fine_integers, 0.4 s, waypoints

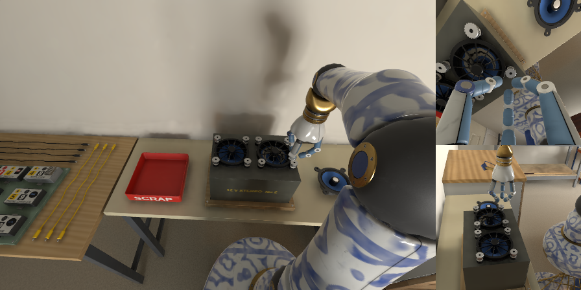R 426 -77 253, 0 1 -100, -94 -34 0, 18, tips 0 -21 144, 13 8 143, -13 8 143. Base. Camera 20 155 711, 69 4 -73, 5 -100 0
42554,-7707,25289,-25687,18022,69,1821,0,-2071,14417,1315,769,14333,-1321,785,14331,0,0,0

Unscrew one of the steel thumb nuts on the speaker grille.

42543,-8284,23431,-23497,20822,-45,3301,0,-2448,14669,2100,1252,14713,-2108,1264,14713,-9,0,4
